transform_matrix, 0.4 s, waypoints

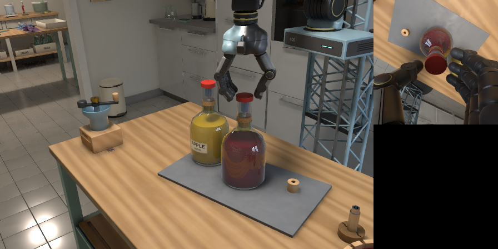R 774 432 294, -2 -1 -100, 72 -69 -1, 50, tips 0 -37 176, 30 35 178, 0 36 178, -30 35 178. Camera 1283 1158 600, -38 -83 -42, -90 43 -5
matrix: 0.692 0.722 -0.019 0.774 0.722 -0.692 -0.006 0.432 -0.017 -0.010 -1.000 0.294; gripper: 0.050; thumb: 0.000 -0.037 0.176; index: 0.030 0.035 0.178; middle: 0.000 0.036 0.178; ring: -0.030 0.035 0.178

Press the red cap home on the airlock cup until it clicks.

matrix: 0.692 0.722 -0.013 0.773 0.722 -0.692 -0.017 0.432 -0.021 0.002 -1.000 0.303; gripper: 0.046; thumb: 0.000 -0.034 0.176; index: 0.030 0.032 0.178; middle: 0.000 0.032 0.178; ring: -0.030 0.033 0.178
